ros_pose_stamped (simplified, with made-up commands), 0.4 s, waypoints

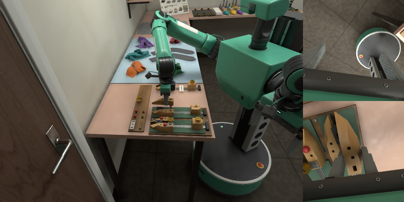R 519 -67 896, 0 1 -100, -51 -86 -1, 32. L 398 399 1058, 0 0 -100, 0 -100 0, 110. Base. Camera 828 599 1492, -25 -74 -63, -93 37 -7
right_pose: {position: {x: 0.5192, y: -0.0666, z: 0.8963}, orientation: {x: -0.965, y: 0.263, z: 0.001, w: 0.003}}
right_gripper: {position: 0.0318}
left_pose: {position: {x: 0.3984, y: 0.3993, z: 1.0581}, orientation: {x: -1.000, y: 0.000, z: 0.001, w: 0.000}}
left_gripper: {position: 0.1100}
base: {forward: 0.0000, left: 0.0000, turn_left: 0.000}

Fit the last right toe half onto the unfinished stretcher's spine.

right_pose: {position: {x: 0.5187, y: -0.0657, z: 0.8847}, orientation: {x: -0.965, y: 0.263, z: 0.001, w: 0.003}}
right_gripper: {position: 0.0222}
left_pose: {position: {x: 0.3984, y: 0.3993, z: 1.0581}, orientation: {x: -1.000, y: 0.000, z: 0.001, w: 0.001}}
base: {forward: 0.0000, left: 0.0001, turn_left: 0.000}
